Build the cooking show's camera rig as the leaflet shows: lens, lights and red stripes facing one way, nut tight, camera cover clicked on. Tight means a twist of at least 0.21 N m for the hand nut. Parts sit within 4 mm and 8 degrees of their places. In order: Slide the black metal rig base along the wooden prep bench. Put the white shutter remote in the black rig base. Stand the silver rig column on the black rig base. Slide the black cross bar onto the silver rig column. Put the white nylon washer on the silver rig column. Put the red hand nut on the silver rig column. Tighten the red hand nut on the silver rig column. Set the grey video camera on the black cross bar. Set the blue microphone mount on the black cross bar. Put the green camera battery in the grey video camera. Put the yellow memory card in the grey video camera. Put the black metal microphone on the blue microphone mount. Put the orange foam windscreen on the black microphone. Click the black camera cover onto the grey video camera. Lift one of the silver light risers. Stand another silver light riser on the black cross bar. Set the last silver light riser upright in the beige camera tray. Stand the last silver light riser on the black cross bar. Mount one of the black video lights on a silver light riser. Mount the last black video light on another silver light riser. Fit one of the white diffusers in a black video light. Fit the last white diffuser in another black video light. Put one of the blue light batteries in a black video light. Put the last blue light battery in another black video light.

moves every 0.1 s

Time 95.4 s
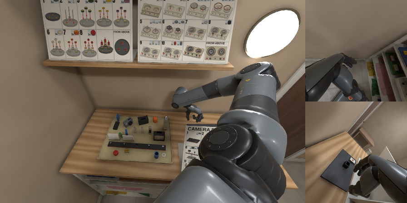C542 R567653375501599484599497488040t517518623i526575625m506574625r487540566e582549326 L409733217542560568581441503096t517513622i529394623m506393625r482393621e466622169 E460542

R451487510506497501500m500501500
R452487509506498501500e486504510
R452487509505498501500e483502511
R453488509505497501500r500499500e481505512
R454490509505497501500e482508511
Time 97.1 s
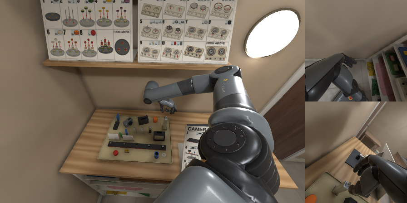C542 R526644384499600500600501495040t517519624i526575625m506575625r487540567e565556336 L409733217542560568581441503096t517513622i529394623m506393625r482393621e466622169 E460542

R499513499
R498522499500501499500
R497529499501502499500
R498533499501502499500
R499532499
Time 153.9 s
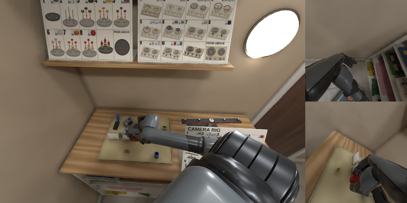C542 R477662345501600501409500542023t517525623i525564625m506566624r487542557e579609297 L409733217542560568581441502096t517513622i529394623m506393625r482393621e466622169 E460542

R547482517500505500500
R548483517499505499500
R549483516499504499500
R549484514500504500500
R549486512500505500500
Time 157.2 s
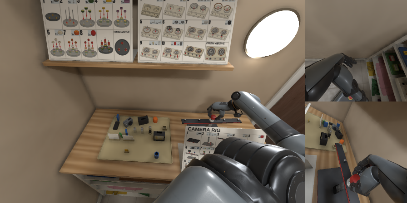C542 R601645372501600500432501574023t517525623i525564625m506567624r487542557e608584268 L409733217542560568581441503096t517513622i529394623m506393625r482393621e466622169 E460542

R501505499
R500505500
R499504500
R499504500
R500504500
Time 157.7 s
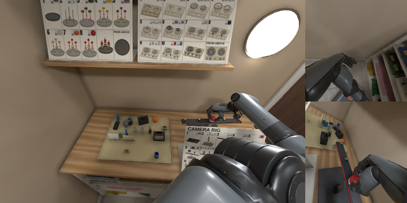C542 R601648371501600500432500574023t517525623i525564625m506566624r487542557e607585269 L409733217542560568581441503096t517513622i529394623m506393625r482393621e466622169 E460542

R500503500
R500500500
hold
hold
hold
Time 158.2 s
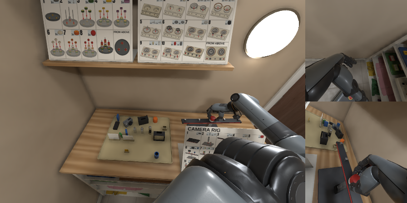C542 R601648372501600500432500574023t517526623i525563625m506566624r487542557e607585269 L409733217542560568581441503096t517513622i529394623m506393625r482393621e466622169 E460542

hold
hold
R501500500500502500500
R501500502500513500500t502514497m500492497r500501500
R501500503499525501500t502515497i499492498
R500501501499535501500
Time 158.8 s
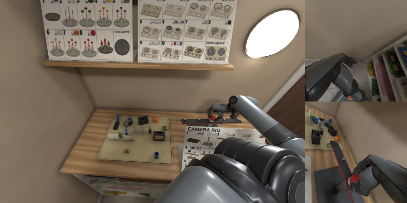C542 R601648372501600500443500582023t517526623i525563625m506566624r486542557e607585266 L409733217542560568581441503096t517513622i529394623m506393625r482393621e466622169 E460542

R500501500500541500500e494512479
R500501500501544499500
R500501501501548500500
R500501502500552500500
R500501502500556499500
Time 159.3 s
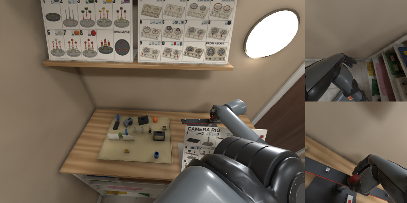C542 R602648373499600500532501595023t517526624i525563625m506566624r486543557e598600259 L409733217542560568581441503096t517513622i529394623m506393625r482393621e466623169 E460542

R500501501500557499500
R500501500499555499500
R499501500499536499500
R499501500499514499500
hold
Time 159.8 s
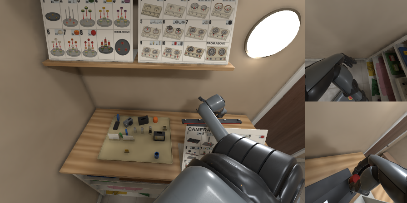C542 R602649372500600500588500547023t517526624i525563625m506566624r486543557e585613269 L409733217542560568581441503096t517513622i529394623m506393625r482393621e466622169 E460542

hold
hold
hold
hold
Rt500508498i500496499m500496499
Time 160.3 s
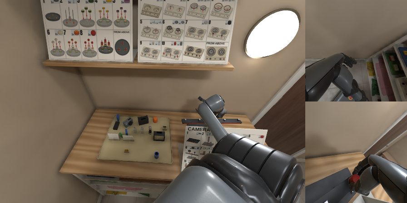C542 R602649372500600500588500547023t517526624i525563625m506566624r486543557e584613270 L409733217542560568581441503096t517513622i529394623m506393625r482393621e466622169 E460542

Rt500501500i500499500m500499500
Rt500499500i500501500m500501500
Rt500499500i500502500m500502500
Rt500499500i500502500m500502500
Rt500498500i500503500m500503500
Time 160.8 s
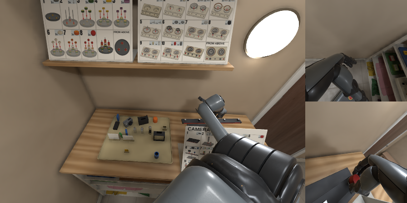C542 R602649372500600500588500547028t517523624i525566625m506568624r486543557e584613270 L409733217542560568581441503096t517513622i529394623m506393625r482393621e466622169 E460542

Rt500494500i501510500m500506500r500499503
Rt500495500i501508500r500498506
Rt500498500m500503500r500497507
Rr500499506
Rr500500504
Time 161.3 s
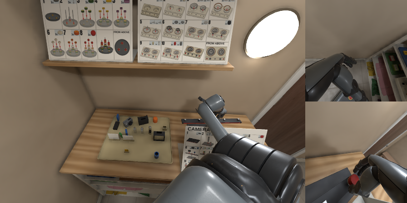C542 R602649372500600500588500547039t517519624i526574625m506574625r487540564e584613270 L409733217542560568581441503096t517513622i529394623m506393625r482393621e466622169 E460542

Ri500500499
R500501500500494500500r500500502
R500502500500483500500
R500502500500470500500e520485479
R500501500500456500500
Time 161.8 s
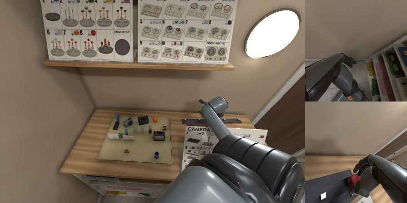C542 R602649372500600499574500568038t517519624i526574624m506574625r487540567e589610265 L409733217542560568581441503096t517513622i529394623m506393625r482393621e466622169 E460542

R500500499501448500500
R499499499501445501500
R499498500501447501500
R500498501501453501500
R500499501500457501500
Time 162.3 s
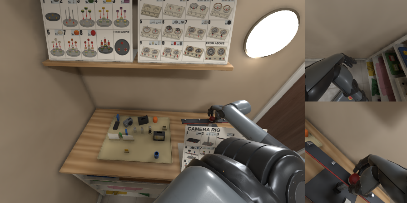C542 R601649372501600500486501599038t517519624i526574624m506574625r487540567e606588260 L409733217542560568581441502096t517513622i529394623m506393625r482393621e466622169 E460542

R500500500500458500500
R500499500501457500500
R499498500500452501500
R498498500500448501500
R498499501500446501500
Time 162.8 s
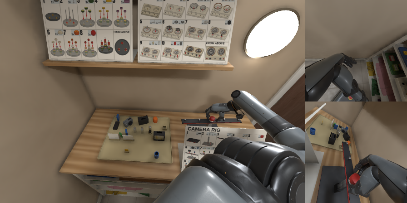C542 R601649372501600501415501553038t517519624i526574624m506574625r487540567e607582277 L409733217542560568581441502096t517513622i529394623m506393625r482393621e466622169 E460542

R499499500499445501500t500503500i500497500m500497500
R500499500499444501500t500505499i500499500m500498499r500500499
R500498500499444500500t500502500i500500501m500499500r500499500
R500498499500445500500t500502499i500500501m500499500r500499500
R500497499500454500500t500506499i500497500m500497500r500500499
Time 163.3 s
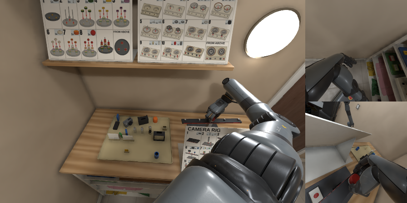C542 R601649371499600501411500454034t517522624i526573625m506572624r487540567e596581304 L409733217542560568581441503096t517513622i529394623m506393625r482393621e466622169 E460542

R500497500499475499500t500512498i500494499m500494499r500500497
R501498499499492499500t501515497i499492498m500493498
R501499499r500500497
R500499499t501513497i500495499m500492498r500500497
Ri500495499r500500497
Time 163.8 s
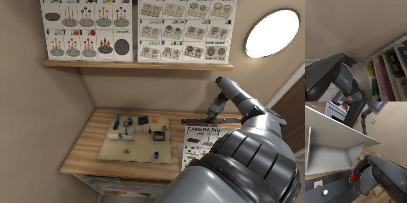C542 R601649372499600501424500435024t518528623i525568624m506569624r487540563e593580309 L409733217542560568581441503096t517513622i529394623m506393625r482393621e466622169 E460542

Rr500500497
Rt501513497i500494499m500492498r500500497
hold
Rr500501498
hold
hold
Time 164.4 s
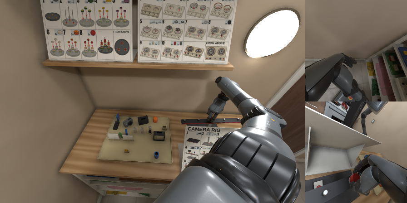C542 R601649371499600500424500436023t518528623i525567624m506568625r487541558e593580309 L409733217542560568581441503096t517513622i529394623m506393625r482393621e466622169 E460542

Rm500492497r500501499
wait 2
R499499499500512499500r500501499
R498499499499526499500
R498499499500539500500e519500472
R498499499500549500500
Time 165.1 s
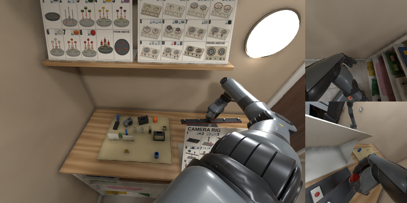C542 R601649371501600500406501466023t517528623i525567624m506568624r486543557e598581302 L409733217542560568581441503096t517513622i529394623m506393625r482393621e466622169 E460542

R499499500500554500500
R499499501501556501500
R500499501501556500500e518501444
R500499500501554500500
R500499500501549500500
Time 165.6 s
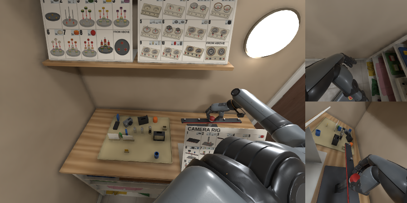C542 R601649372501600499423502564023t517528623i525567624m506568624r486543556e608581274 L409733217542560568581441503096t517513622i529394623m506393625r482393621e466622169 E460542

R500499501501544501500e503500466
R499499501501541500500e497510472
R499499501501539500500
R499499501501541500500e486528481
R499499501501545499500
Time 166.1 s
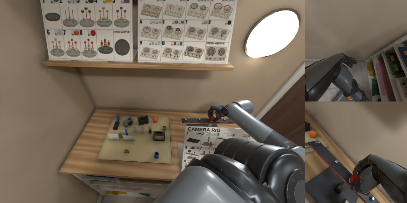C542 R601650372499600499483501599023t517528623i525567624m506568624r486543556e606588260 L409733217542560568581441503096t517513622i529394623m506393625r482393621e466622169 E460542

R500499501500549499500
R500499501500553499500
R500499501500555499500
R500499501500555498500
R500499500499545498500e474523531
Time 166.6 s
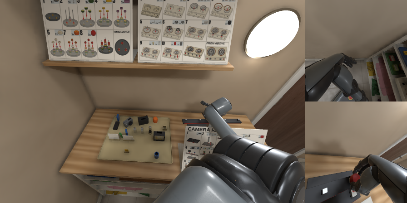C542 R602650372498600500579501562023t517528623i525567624m506568624r486543556e589610266 L409733217542560568581441503096t517513622i529394623m506393625r482393621e466622169 E460542

R500499499499531499500
R500499499499517499500
R500499499499507499500
hold
hold
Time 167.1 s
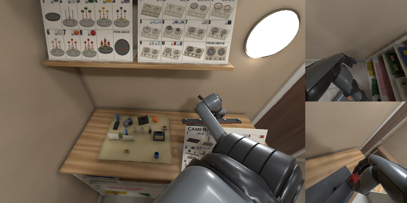C542 R601650372499600500594501534023t517528623i525567624m506568624r486543556e584614273 L409733217542560568581441503096t517513622i529394623m506393625r482393621e466622169 E460542

Ri500497499m500493498
R500499500t500506499i500498500m500497499
Rt500499500i500501500m500501500
Rt500499500
R500499500t500498500i500502500m500501500
Rt500498500i500502500m500502500
Rt500497500i500504500m500504500
Rt500494500i500505500m500505500r500499504
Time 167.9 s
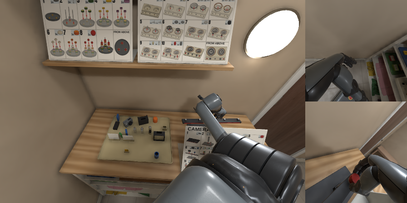C542 R601649372500600500594500535032t517524624i526571624m506572625r486543557e584614273 L409733217542560568581441503096t517513622i529394623m506393625r482393621e466622169 E460542

Rt500495500m500503500r500498506
Rt500497500r500498508
hold
R500500500500491500500r500500504
R501500501500479499500
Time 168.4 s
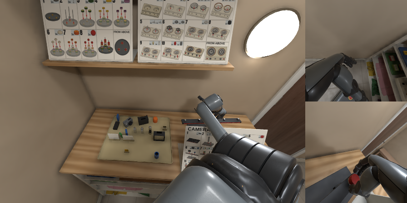C542 R601649372500600500592500540038t517520624i526574624m506574625r487540565e585613272 L409733217542560568581441503096t517513622i529394623m506393625r482393621e466622169 E460542

R502499500500465499500e523482474
R501499500501452500500r500500501
R500499499501446501500
R499499499501445500500e535457481
R499499500501448500500
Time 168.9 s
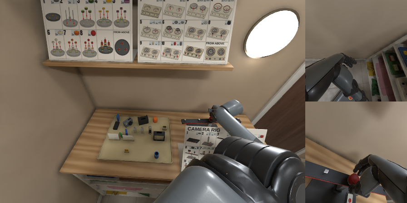C542 R602650373502600500519500598038t517520624i526574624m506574625r487540567e600597259 L409733217542560568581441502096t517513622i529394623m506393625r482393621e466622169 E460542

R500499500501453501500
R500499500500458501500e517468512
R500499501500461501500e507486517
R499499501500459501500
R499499500500456501500
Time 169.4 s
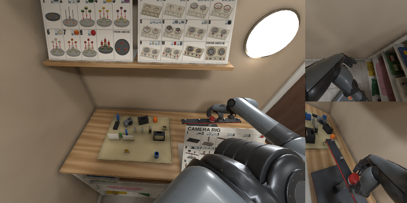C542 R602649372502600500443501582038t517520624i526574624m506574625r487540567e609582266 L409733217542560568581441502096t517513622i529394623m506393625r482393621e466622169 E460542

R499498500500452501500
R499499500500448501500
R499499500500445501500
R499499500499444501500
R499499499499444500500t500501500m500499500e479489559
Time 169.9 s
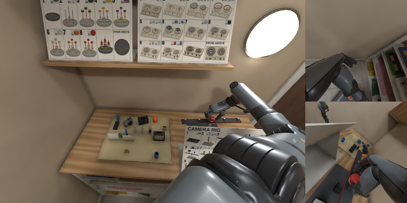C542 R601649372499600501400499496038t517520624i526574624m506574625r487540567e603582291 L409733217542560568581441503096t517513622i529394623m506393625r482393621e466622169 E460542

R499498499500444500500t500506499i500498500m500497499r500500499
R500497499499452500500t500502500m500498500r500499500
R501498500499466500500t500503500m500498500r500499500
R501498499499479500500t500507499i500497499m500497499r500500498
Rt501513497i500494499m500494498r500500497
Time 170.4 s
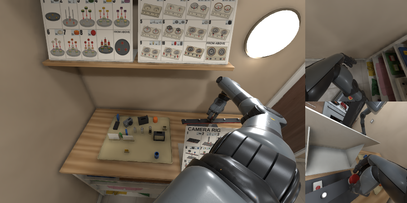C542 R602649371498600500424499436030t517525623i526571624m506570624r487540565e593580309 L409733217542560568581441503096t517513622i529394623m506393625r482393621e466622169 E460542

R500500499500498499500t501515497i499493499m500493498r500500497
R499500500m500494499r500500497
Rt501512497i500494499m500493498r500500497
Rr500500497
Rt501513497i500494499m500493498r500500497
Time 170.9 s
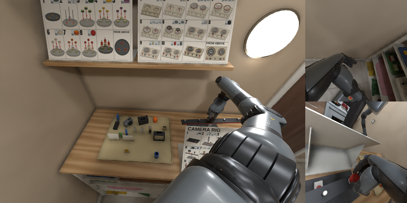C542 R602649372499600500424500435025t517528623i525568624m506569624r487540561e593580310 L409733217542560568581441503096t517513622i529394623m506393625r482393621e466622169 E460542

hold
Rr500501497
hold
hold
R500501500r500501499
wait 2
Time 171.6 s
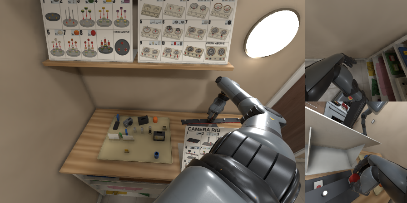C542 R602649372499600500424500435024t517528623i525568624m506568624r487542557e593580310 L409733217542560568581441503096t517513622i529394623m506393625r482393621e466622169 E460542

R498501500500512499500r500501499
R497501500499526499500
R499501499499539499500
R499501500500549500500e525501459
R499501500501554500500
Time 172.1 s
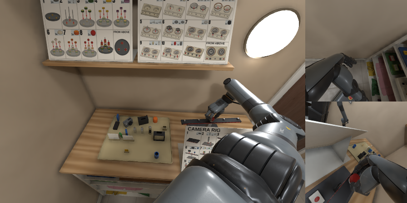C542 R601649372501600499401501484024t517527623i525568624m506568624r486543556e601580298 L409733217542560568581441503096t517513622i529394623m506393625r482393621e466622169 E460542

R500501501500555500500
R501501501500555501500
R501501502501554500500e515494449
R501501501501549500500
R500501501501543500500e505497466
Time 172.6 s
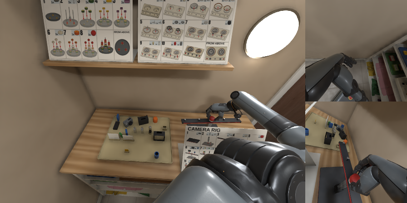C542 R601649373501600499433501574024t516527623i525568624m506568624r486543556e610578272 L409733217542560568581441502096t517513622i529394623m506393625r482393621e466622169 E460542

R500501501501538500500e498511471
R500501501501537500500e491524474
R500501501501540500500e485533478
R500501501501544500500
R501501501500548500500
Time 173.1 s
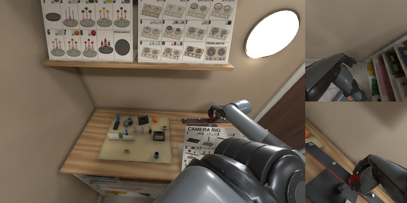C542 R601649373500600499493501600024t516527623i525568624m506568624r486543556e604591259 L409733217542560568581441503096t517513622i529394623m506393625r482393621e466623169 E460542

R501501501500552500500
R501501501500555499500
R501501501500555499500
R501501501500555499500
R501501500499554499500e467523541
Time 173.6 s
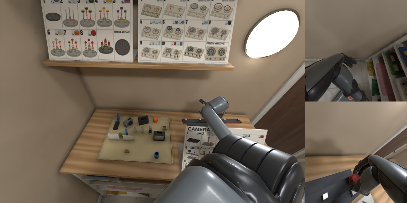C542 R602649373499600501586501552024t516527623i525568624m506568624r486543556e586612269 L409733217542560568581441503096t517513622i529394623m506393625r482393621e466622169 E460542

R501501499499536499500
R500501500499514499500
hold
hold
Rt502508498i500497499m500496499
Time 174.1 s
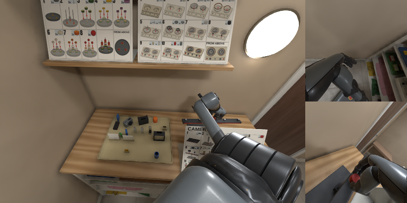C542 R601649373500600500598500522024t516527623i525568624m506568624r486543556e580615277 L409733217542560568581441503096t517513622i529394623m506393625r482393621e466622169 E460542

Rt500501500i500499500m500499500
Rt500499500i500501500m500501500
Rt500499500i500502500m500502500
Rt500499500i500502500m500502500
Rt500498500i500503500m500503500
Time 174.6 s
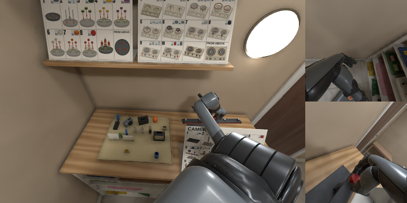C542 R601650372500600500598500522029t516525623i526570624m506570624r486543556e580615277 L409733217542560568581441503096t517513622i529394623m506393625r482393621e466622169 E460542

Rt500496500i500503500m500503500
Ri500502500m500501500
Rt500498500
hold
R501500500500496500500
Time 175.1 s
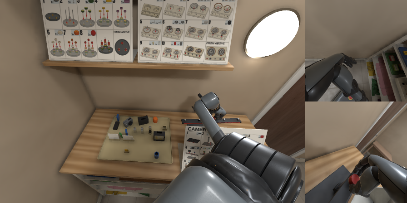C542 R601650372500600500598500522035t516521623i526572624m506572624r486543556e580615277 L409733217542560568581441503096t517513622i529394623m506393625r482393621e466622169 E460542

R502501500500484500500
R502501500500470499500
R501500499500456499500e529480466
R500499499500446500500
R500499499500443501500
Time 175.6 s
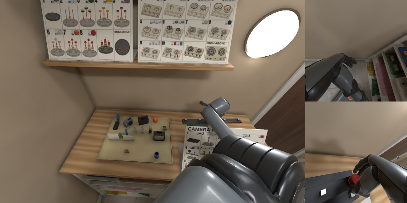C542 R602650373501600499565500576035t516521623i526572624m506572624r486543556e592607263 L409733217542560568581441502096t517513622i529394623m506393625r482393621e466622169 E460542

R499499500501444501500t500499500m500501500r500499503e536456481
R499499501501447501500i500501500r500498506
R500499500501452501500m500502500r500498508
R500499500501456501500t500499500e522458514
R500499500501458501500i500501500r500500505
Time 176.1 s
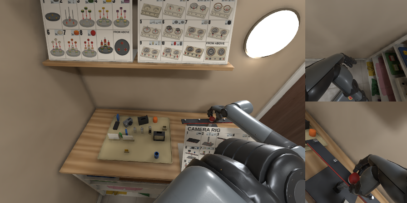C542 R602650372501600499483501599037t516520623i526573624m506573624r487540563e608583262 L409733217542560568581441502096t517513622i529394623m506393625r482393621e466623169 E460542

R500499500500458501500
R500498500500456500500
R498498501500450501500
R498499500500444501500
R499499500500442501500
